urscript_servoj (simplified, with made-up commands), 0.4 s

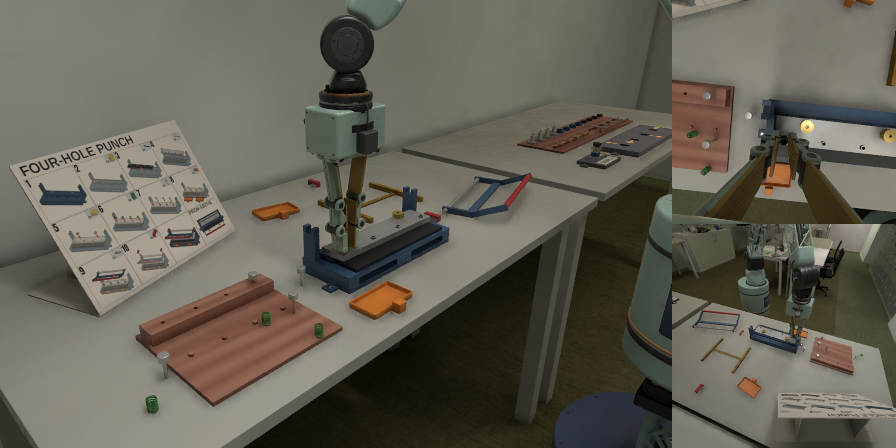R joints 44 37 107 0 36 48, 563 -511 86, 0 0 -100, -100 3 0, 17. Torso joints 37. Base. Camera 1210 102 486, -66 -65 -39, -70 71 0
servoj([0.7655, 0.6419, 1.8710, 0.0023, 0.6284, 0.8313])
rq_move(231)
set_torso([0.037])
set_base([0.000, 0.000, 0.0000])

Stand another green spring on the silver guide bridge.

servoj([0.7629, 0.6257, 1.8607, 0.0029, 0.6549, 0.8253])
rq_move(214)
set_base([0.000, 0.000, -0.0001])
